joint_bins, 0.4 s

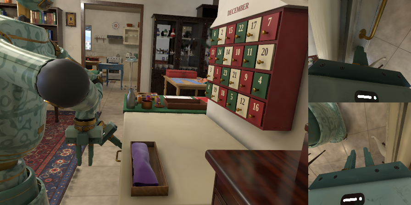R joints 96 39 -114 133 90 -87 34, 362 -145 752, 0 0 -100, 100 1 0, 24. L joints 67 41 -112 118 15 -93 47, 476 165 673, 76 -2 -65, -65 0 -76, 0. Torso joints 225. Base. Camera 492 -848 1118, 13 97 -21, 99 -12 6

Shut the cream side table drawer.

128 128 128 128 128 128 128 56 130 127 129 124 129 133 125 0 128 128 128 128
